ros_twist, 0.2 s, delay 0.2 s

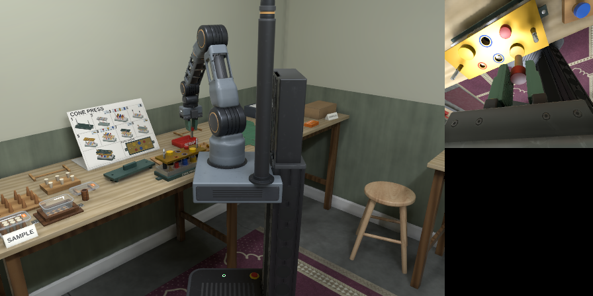R 228 -326 206, -1 -1 -100, -87 -49 1, 21. Base. Camera 60 1339 733, 1 -93 -35, -100 -1 -1

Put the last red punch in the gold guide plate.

twist: {linear: {x: 0.109, y: 0.150, z: -0.119}, angular: {x: 0.00, y: 0.00, z: 0.00}}
gripper: {position: 0.000}
cmd_vel: {linear: {x: 0.000, y: 0.000}, angular: {z: 0.00}}
